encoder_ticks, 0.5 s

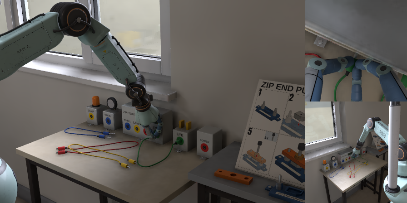R joints 7 54 84 43 14 42, 660 -49 50, 44 9 -89, 5 -100 -8, 6, tips 0 -12 142, 1 7 145, -11 8 144. Torso joints 286. Base. Camera -390 -1087 653, 68 67 -30, 70 -72 -3
2128,2658,3000,2532,2202,2526,6,0,-12,142,1,7,145,-11,8,144,286,0,0,2048

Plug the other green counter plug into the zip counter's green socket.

2129,2652,3015,2554,2196,2504,12,0,-16,142,5,9,144,-13,8,144,286,0,0,2048
